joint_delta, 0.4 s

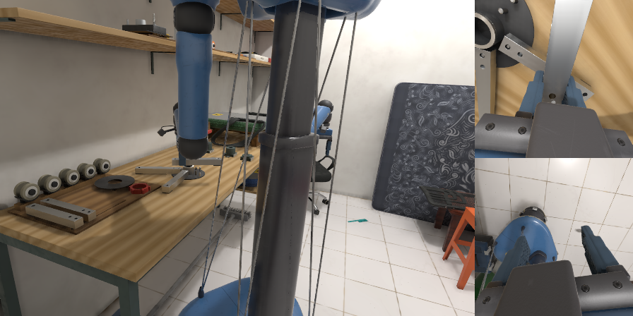R joints 69 -2 115 0 -113 -34, 199 -523 127, 0 0 -100, -57 -82 0, 76. L joints -16 -4 113 -1 -109 -94, 390 128 106, 0 1 -100, -94 34 0, 30. Torso joints 720. Base. Camera -716 576 483, 80 -53 -29, -54 -84 5

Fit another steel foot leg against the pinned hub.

R501500500500500499500 L394588399505513285470 B500500500
